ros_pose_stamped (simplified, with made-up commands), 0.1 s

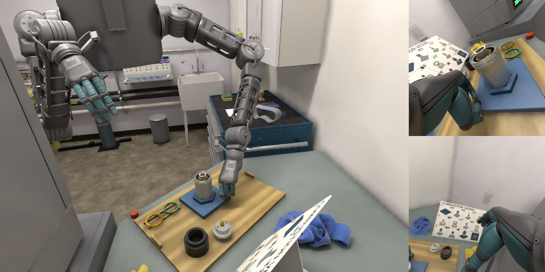R 467 -90 433, 12 31 -94, 99 3 14, 96, tips 15 -12 123, 21 106 124, 4 106 125, -13 107 122. L 459 215 35, 6 -7 -100, -70 71 -9, 2, tips 17 -33 106, 18 -58 108, 6 -43 71, -10 -41 63. Base. Camera 1035 -87 589, -84 34 -43, 41 91 -7
right_pose: {position: {x: 0.4666, y: -0.0902, z: 0.4327}, orientation: {x: -0.679, y: -0.714, z: -0.156, w: 0.062}}
right_gripper: {position: 0.0960}
right_thumb: {thumb_x: 0.0150, thumb_y: -0.0121, thumb_z: 0.1231}
right_index: {index_x: 0.0211, index_y: 0.1057, index_z: 0.1242}
right_middle: {middle_x: 0.0040, middle_y: 0.1063, middle_z: 0.1253}
right_ring: {ring_x: -0.0125, ring_y: 0.1067, ring_z: 0.1216}
left_pose: {position: {x: 0.4586, y: 0.2154, z: 0.0346}, orientation: {x: -0.381, y: 0.924, z: -0.042, w: 0.013}}
left_gripper: {position: 0.0024}
left_thumb: {thumb_x: 0.0172, thumb_y: -0.0333, thumb_z: 0.1060}
left_index: {index_x: 0.0183, index_y: -0.0579, index_z: 0.1080}
left_middle: {middle_x: 0.0059, middle_y: -0.0433, middle_z: 0.0709}
left_ring: {ring_x: -0.0099, ring_y: -0.0412, ring_z: 0.0625}
base: {forward: 0.0000, left: 0.0000, turn_left: 0.000}

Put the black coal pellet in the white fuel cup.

right_thumb: {thumb_x: 0.0149, thumb_y: -0.0120, thumb_z: 0.1231}
right_index: {index_x: 0.0211, index_y: 0.1056, index_z: 0.1243}
right_ring: {ring_x: -0.0126, ring_y: 0.1067, ring_z: 0.1216}
left_pose: {position: {x: 0.4592, y: 0.2153, z: 0.0488}, orientation: {x: -0.385, y: 0.922, z: -0.042, w: 0.013}}
left_gripper: {position: 0.0009}
left_thumb: {thumb_x: 0.0173, thumb_y: -0.0332, thumb_z: 0.1063}
left_index: {index_x: 0.0185, index_y: -0.0561, index_z: 0.1071}
left_middle: {middle_x: 0.0059, middle_y: -0.0433, middle_z: 0.0707}
left_ring: {ring_x: -0.0099, ring_y: -0.0412, ring_z: 0.0624}
